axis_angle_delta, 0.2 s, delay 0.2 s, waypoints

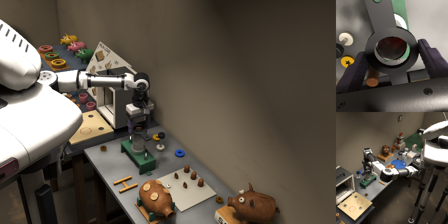R 732 -1 187, -1 1 -100, -92 38 1, 73. Base. Camera -212 -686 1012, 73 42 -53, 54 -83 8

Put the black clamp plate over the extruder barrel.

position: 0.1 0.0 -1.8; rotation: -1.00 0.01 -0.01 0.4; gripper: 6.3
base: 0.0 0.0 0.0
